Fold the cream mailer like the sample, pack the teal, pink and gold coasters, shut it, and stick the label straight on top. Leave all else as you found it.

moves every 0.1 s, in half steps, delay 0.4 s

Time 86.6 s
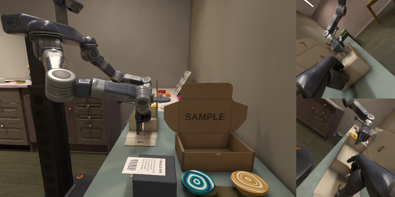C512 R488576453492599512508489599072t515488623i516606624m506544574r490540566l478539560e426513390 L497571512511594466511532594000t516457621i516439624m506455563r490457556l478458551e435524596

L499536492508500501500t502493498i502509497l501500500
L497538490512500501500t501495499i501508498
L497538490520500499500t501496499i501507498
L497536488528498500500t501496500i500506499
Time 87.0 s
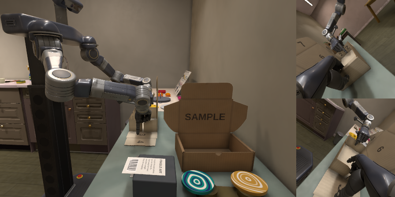C512 R488576453492599512508489599072t515488623i516606624m507544574r490540566l478539560e426513391 L497572512512594468511531595000t515457621i516439623m506455562r490457556l478458550e435524596

Rm499500501 L497536488532498502500t501496499i501505499
L497536488534498503500t501496499
Rr499499501 L497536490528498500500i501503499e539468489
L496534494522498502500t501495499m500500502e529476488
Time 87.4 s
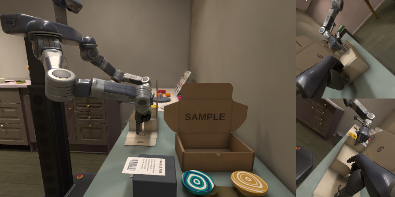C512 R488576453492599512509489599071t515488623i516606624m507543574r490541566l478539560e426513391 L497573512514596476510523597000t515458621i516439623m506455560r490457556l478458550e437521597

L496522496514500503500t500497499i500499500m500500502
L496510498t500499500i500498501m500500501
L496500500t500500499i499497501
Rm500500502 L496492500t500501499i499496500
